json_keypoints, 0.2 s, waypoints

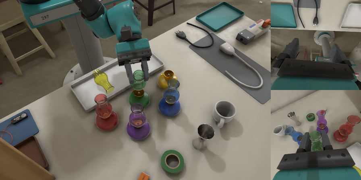R 712 5 132, 88 -24 -42, -26 -97 0, 32. L 492 309 236, 0 0 -100, 0 -100 0, 94. Camera 1047 -163 599, -53 24 -82, 46 89 -3
{"right": {"points": [606.2, 33.4, 182.0, 718.3, 30.4, 132.0, 704.8, -20.2, 132.1]}, "left": {"points": [492.4, 308.7, 356.5, 492.4, 251.7, 236.5, 492.4, 365.7, 236.5]}}

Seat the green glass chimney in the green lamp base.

{"right": {"points": [611.2, 32.3, 174.3, 721.4, 13.3, 129.5, 716.1, -6.4, 129.5]}}
